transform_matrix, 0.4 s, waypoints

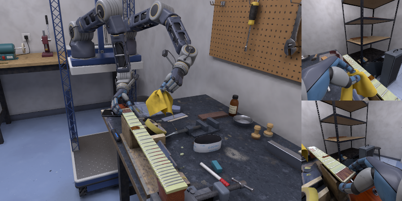R 760 -33 123, 77 20 -61, 33 -94 11, 42, tips 13 11 104, 18 67 105, 3 64 106, -11 60 102. L 903 72 245, -6 -72 -69, -98 17 -10, 0, tips 15 -31 104, 14 -44 104, 5 -38 53, -9 -37 46. Camera 1627 -265 533, -86 35 -38, 37 93 1
right matrix: 0.548 0.333 0.767 0.760 0.285 -0.937 0.203 -0.033 0.786 0.107 -0.609 0.123; gripper: 0.042; thumb: 0.013 0.011 0.104; index: 0.018 0.067 0.105; middle: 0.003 0.064 0.106; ring: -0.011 0.060 0.102
left matrix: -0.194 -0.979 -0.055 0.903 -0.668 0.173 -0.724 0.072 0.718 -0.103 -0.688 0.245; gripper: 0.000; thumb: 0.015 -0.031 0.104; index: 0.014 -0.044 0.104; middle: 0.005 -0.038 0.053; ring: -0.009 -0.037 0.046

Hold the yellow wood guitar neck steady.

right matrix: 0.550 0.336 0.765 0.759 0.284 -0.936 0.207 -0.033 0.786 0.103 -0.610 0.123; gripper: 0.027; thumb: 0.012 0.021 0.104; index: 0.017 0.062 0.105; middle: 0.003 0.057 0.104; ring: -0.010 0.058 0.101
left matrix: -0.192 -0.980 -0.043 0.940 -0.671 0.163 -0.724 -0.003 0.716 -0.110 -0.689 0.196; thumb: 0.014 -0.040 0.101; index: 0.016 -0.036 0.101; ring: -0.009 -0.036 0.047
